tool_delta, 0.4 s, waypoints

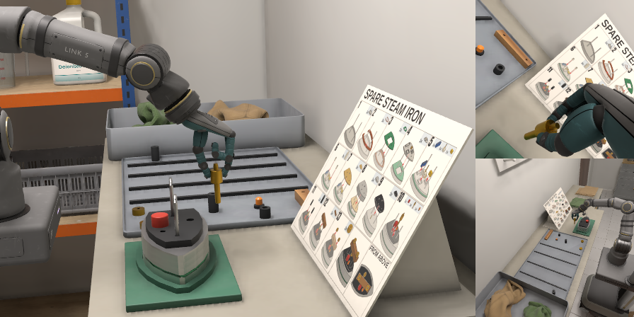R -49 327 1242, 0 100 -2, 99 0 15, 8, tips 13 24 104, 13 51 105, 5 38 53. Base. Camera 467, -1 24 97, 100 4 0

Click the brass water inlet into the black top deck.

R435447493501499500492t502516495i503484494m500500500 B500500500
